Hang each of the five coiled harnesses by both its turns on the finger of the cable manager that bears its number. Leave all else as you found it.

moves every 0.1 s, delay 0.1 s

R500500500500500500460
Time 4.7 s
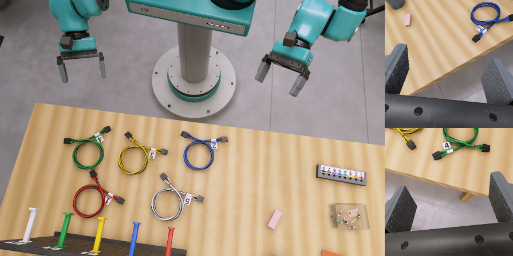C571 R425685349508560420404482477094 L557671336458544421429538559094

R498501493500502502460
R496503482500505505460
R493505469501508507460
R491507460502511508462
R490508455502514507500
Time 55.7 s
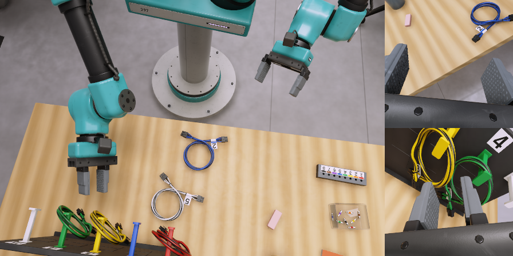C571 R447666267501526403425436482035 L557671336458544421429538559094

R513519498505515491500
R513518497505515491500
R514518497506514491500
R513518498507513491500
R513518499507513491500
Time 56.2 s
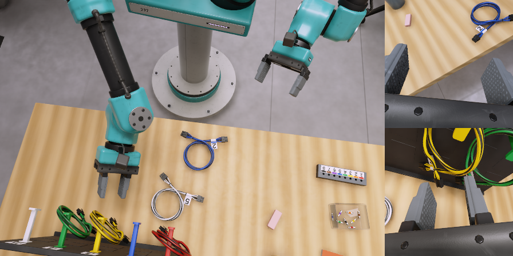C571 R455677266480536409413450500038 L557671336458544421429538559094

R513518499508512490500
R513517499508511489500
R512517499508510488500
R513518499509510488500
R512517499509509488500
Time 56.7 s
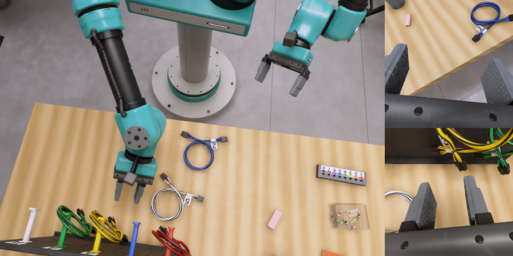C571 R462686266469554422407467514038 L557671336458544421429538559094

R513517499509508487500
R513517499509508487500
R513517499509507487500
R512515499509505487500
R511513499508504487500
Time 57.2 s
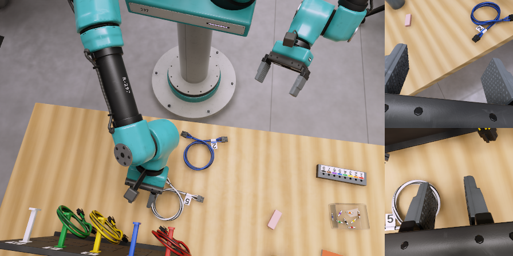C571 R469696265473573437404486525038 L557671336458544421429538559094

R510511499506503489500
R507509500504503492500
R503505500503501496500
R501501500501500498500
R500500500
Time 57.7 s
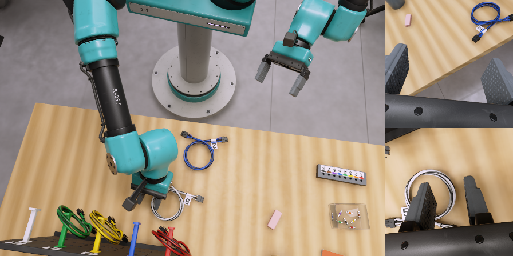C571 R474701265483583447405500530038 L557671336458544421429538559094

hold
R500501500501500500500
R500507500504500499500
R500515500508500498500
R501521499510500497500
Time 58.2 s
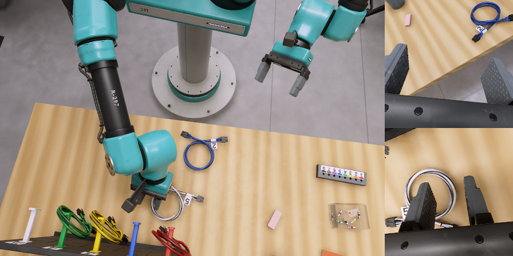C571 R474702265484585450405500530038 L557671336458544421429538559094

R501523499509499497500
R500523498507500498500
R499520498505500499500
R500513499502500499500
R500507500
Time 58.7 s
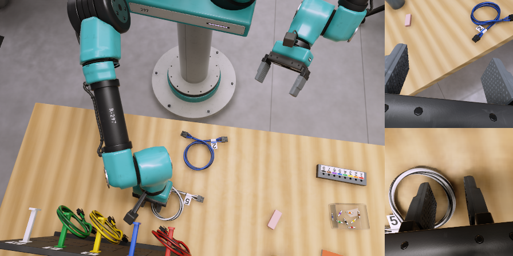C571 R474714265488592463405500530038 L557671336458544421429538559094

hold
hold
R500500500500500500462
hold
R500501500
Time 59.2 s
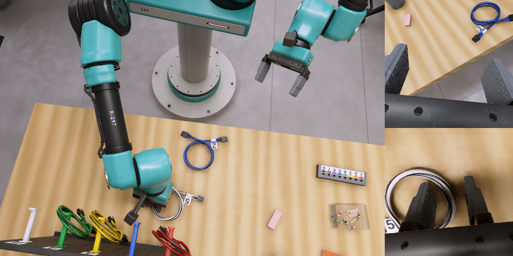C571 R474716265489592463405500530037 L557671336458544421429538559094

hold
hold
hold
hold
hold
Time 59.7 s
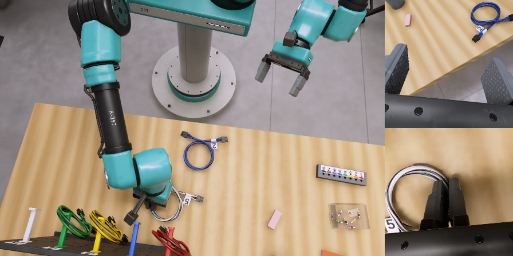C571 R474716265489592463405500530006 L557671336458544421429538559094

hold
hold
R502496509502499500500
R505489519503497501500
R507480524503496503500
R507475525502495505500
